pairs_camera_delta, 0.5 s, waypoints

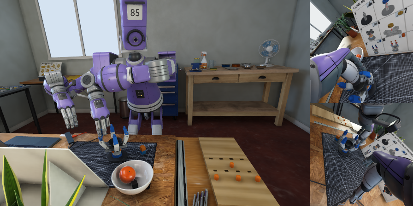R -394 85 778, 4 95 32, 63 22 -74, 96, tips 15 -12 123, 21 106 124, 4 106 125, -13 107 122. L -225 123 692, 6 93 35, -49 -28 83, 9, tips 15 -33 124, 24 -57 126, 6 -56 125, -10 -44 56. Base. Camera 479, -4 -95 -32

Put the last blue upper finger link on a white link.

R: position x=+0 y=+0 z=+0 thumb thumb_x=+0 thumb_y=+0 thumb_z=+0 index index_x=+0 index_y=+0 index_z=+0 middle middle_x=+0 middle_y=+0 middle_z=+0 ring ring_x=+0 ring_y=+0 ring_z=+0 | L: position x=-1 y=-1 z=-1 rotation rx=+0.1 ry=+0.1 rz=-0.2 grip=-9 thumb thumb_x=+2 thumb_y=-9 thumb_z=-3 index index_x=-2 index_y=+9 index_z=-3 middle middle_x=+0 middle_y=+2 middle_z=-1 ring ring_x=+0 ring_y=+0 ring_z=+0
